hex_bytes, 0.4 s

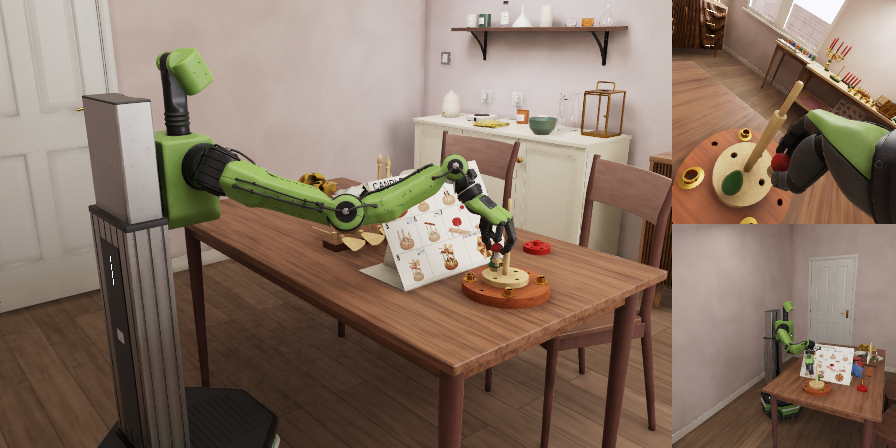R 390 541 1522, 10 99 6, 75 -4 -66, 25, tips 15 25 124, 24 65 126, 6 66 125, -10 43 55. Base. Camera 672, -1 30 95, 100 2 0

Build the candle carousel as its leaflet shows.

7F87C090E7F97FC83EE2B800800800800800800800800800800800800800800800
